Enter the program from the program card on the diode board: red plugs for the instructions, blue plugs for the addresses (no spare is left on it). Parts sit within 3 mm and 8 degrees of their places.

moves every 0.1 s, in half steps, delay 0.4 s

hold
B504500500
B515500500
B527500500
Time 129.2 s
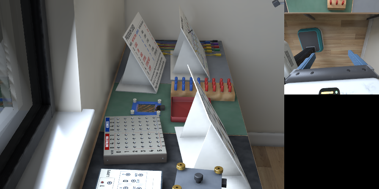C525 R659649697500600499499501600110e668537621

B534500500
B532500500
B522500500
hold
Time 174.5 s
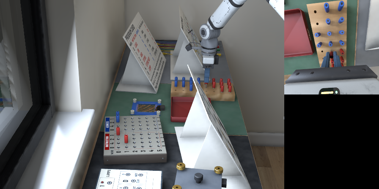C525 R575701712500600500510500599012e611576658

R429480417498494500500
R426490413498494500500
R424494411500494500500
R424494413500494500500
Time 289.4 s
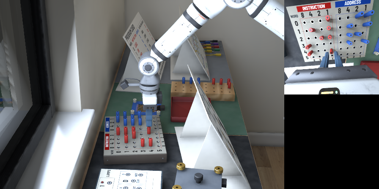C525 R508696609500600500494500600018e577573600

R531496610500482500500
R548498604502496500500
R561500600502508500500
R567502594500514500500
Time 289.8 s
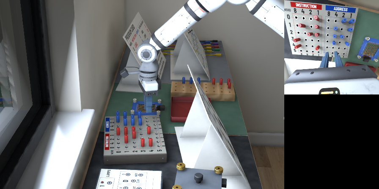C525 R509692629500600500473500596018e579574611

R567504594500516500500
R569504595500516500500
R570502593502516498500
R570502593502518498500
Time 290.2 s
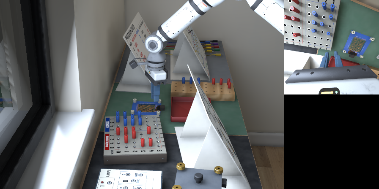C525 R517691647500600500470500595018e583572620

R570502593500518500500
R569502595500516500500
R570502593500516500500
R570504593502516498500
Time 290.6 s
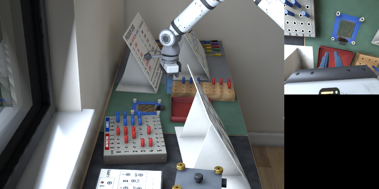C525 R533692668500600500482500598018e592570632

R570504593502518500500
R569504595500518500500
R566508588500516500500
R557518577500514498500
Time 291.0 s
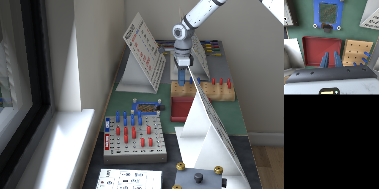C525 R545693685500600499493501600018e597570640

R545524560500512498500
R529524542
R516520522502504500500
R505510509
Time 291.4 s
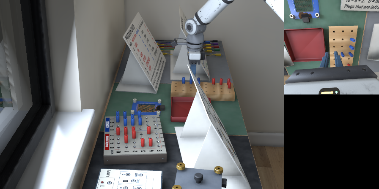C525 R559694704500600500505500600018e605573650

R502504500
hold
hold
R500508500
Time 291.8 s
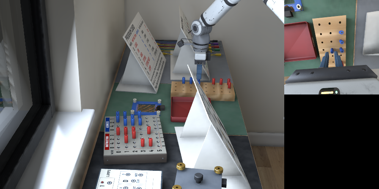C525 R566699713500600500511500599018e607578657

R500520500
R500530500
R500530500
R500526500
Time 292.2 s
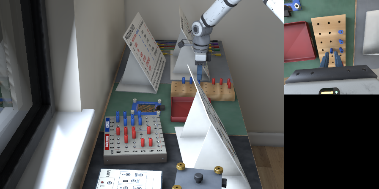C525 R567699713500600500511500599018e607578657

R500520500
R500510500
R500504500
hold
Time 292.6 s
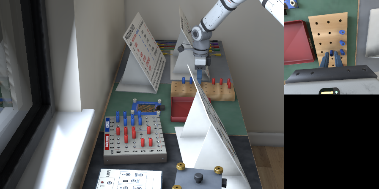C525 R567705713500600500511500599018e606582659

hold
R500500500500500500482
hold
hold
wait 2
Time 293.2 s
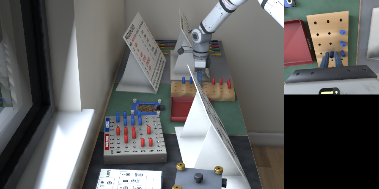C525 R566707713500600500511500599018e606583659

hold
R500486500
R500464498
R500438498
R500418498
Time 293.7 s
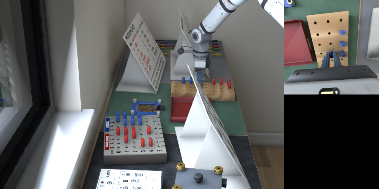C525 R566707713500600500511500599012e606583659

R491416487
R476426463498498500500
R457446439498496500500
R445466421500494500500
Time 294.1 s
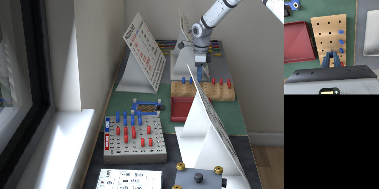C525 R566698713500600500511500599012e607579657

R440482412500494500500
R438490410500492500500
R436492410
R436494410500494500500
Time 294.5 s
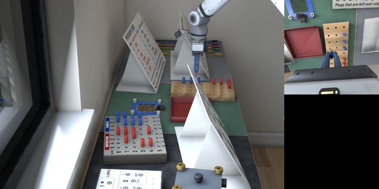C525 R559684702500600500509500600012e607568647

R438494410498494500500
R438496410498492500500
R436494410498494502500
R436494410500494502500
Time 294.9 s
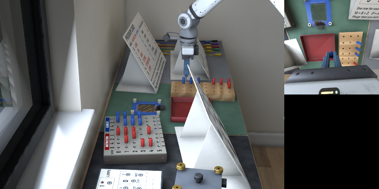C525 R546682684500600501504499600012e601564637

R438494410500494502500
R438494410500494500500
R438496410498494500500
R438496408498494500500
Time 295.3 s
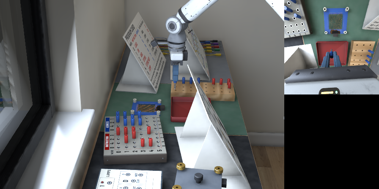C525 R533681666500600500500500600012e595564627

R440500408
R444508407
R452518412
R461526423
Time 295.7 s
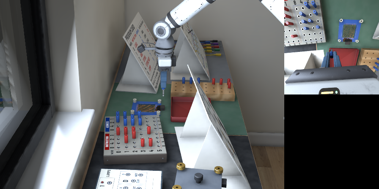C525 R520681648500600500495500600012e588565618

R473528442500502502500
R484526462
R492518481
hold
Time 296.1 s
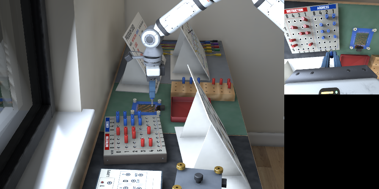C525 R511683632501600500495500600012e583568611

hold
hold
hold
hold
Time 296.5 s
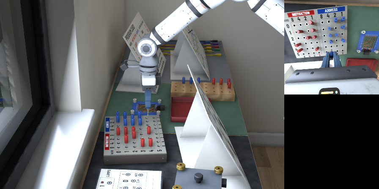C525 R508688625500600500496500600012e579571607

R500526500
R500550498
R500556498
R500542500
R500538500500500500500
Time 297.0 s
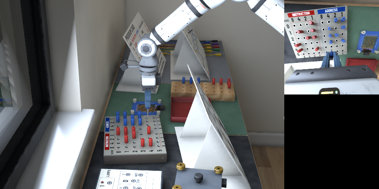C525 R508688625500600500496500600012e579571607

R500540502
R500538500
R500528500
R500516500
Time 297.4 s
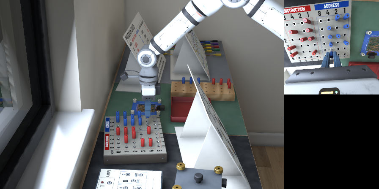C525 R508699625500600500496500600012e575578608

R500506500
hold
hold
R500500500
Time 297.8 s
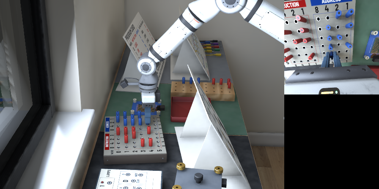C525 R508705625500600500496500600012e573581609

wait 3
R500500500500500500510
R500500500500500500506
hold
hold
R500494500
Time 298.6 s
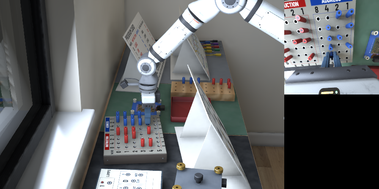C525 R508705625500600500496500600012e573581609

R500478500
R502464500
R502456500
R501456510
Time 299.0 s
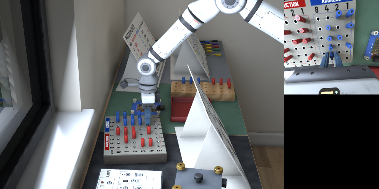C525 R508705625500600500496500600018e573581609

R496460538500496500500
R500468566500492500500
R509480594500492500500
R522490605500494500500
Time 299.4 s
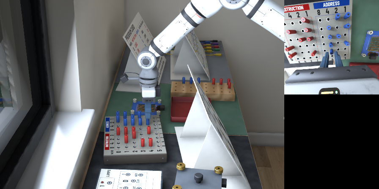C525 R508698625500600500496500600018e575578608

R536498607500498500500
R544502604500504500500
R548502602502506500500
R550502603502508500500
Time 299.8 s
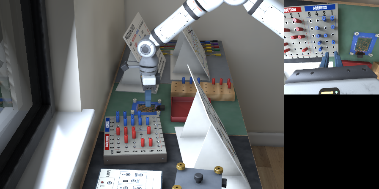C525 R509692642500600500491500600018e579576617

R553502601500508498500
R553502601500508498500
R551502601500508500500
R551502601502508500500
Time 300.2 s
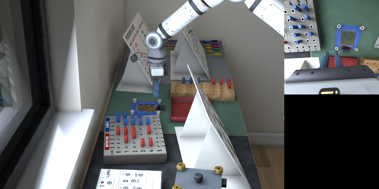C525 R519693663500600500494500600018e584576628

R553502601502508500500
R552502603502508500500
R552502603500508500500
R553504601500508500500
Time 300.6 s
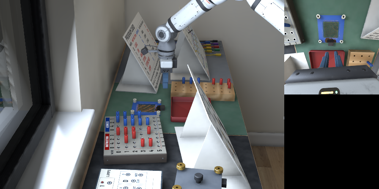C525 R529693683500600500500500600018e589578639

R551506601500508500500
R549508596500506500500
R544514586502506500500
R535520566502506498500
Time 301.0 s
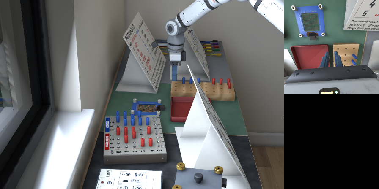C525 R540694704500600500505500600018e595582650

R521522543
R511520523500502500500
hold
hold
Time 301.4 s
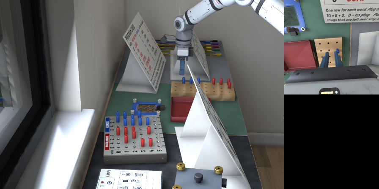C525 R549696721500600500510500600018e600590659

hold
hold
R500510500
R498520500
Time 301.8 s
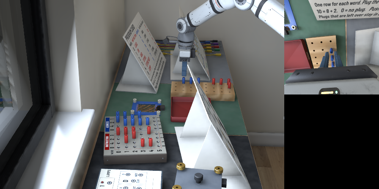C525 R551699724500600500511500599018e600593661

R498530500
R500532500
R500526500
R500518500
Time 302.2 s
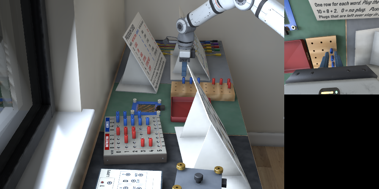C525 R551700724500600500511500599018e600593661

R500510498
hold
R500500500
hold
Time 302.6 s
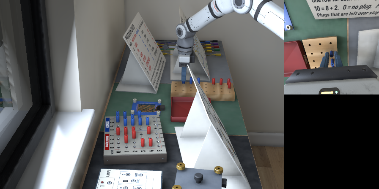C525 R550706724500600500511500599018e599597662

R500500500500500500482
hold
hold
hold
R500496500
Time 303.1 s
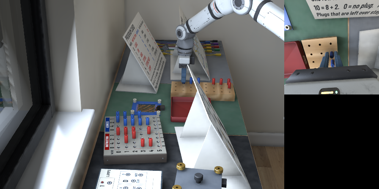C525 R550707724500600500511500599017e599597663

R500476500
R500452500
R500426500
R498414496
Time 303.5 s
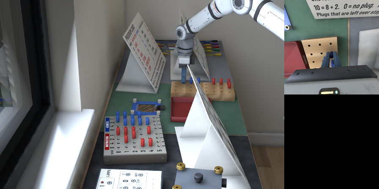C525 R550707724500600500511500599012e599597663

R487420470500498500500
R473436440500496500500
R460460413500496498500
R453480402498494498500
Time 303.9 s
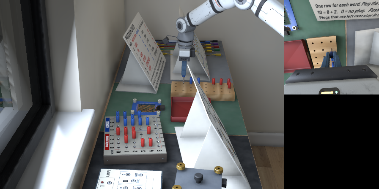C525 R550696724500600500511500599012e600592661

R450494395498494500500
R450498395500494502500
R450498393500494500500
R450498393
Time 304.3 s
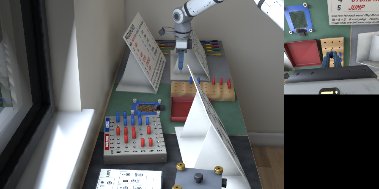C525 R544685711500600500509500600012e600581653

R450498395498496500500
R452498396498494502500
R452498394500494502500
R450498393500494500500
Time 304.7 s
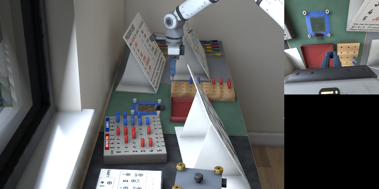C525 R533684687501600500504500600012e593573639

R450498393500494500500
R450498395498494500500
R452500396
R452502396498496500500
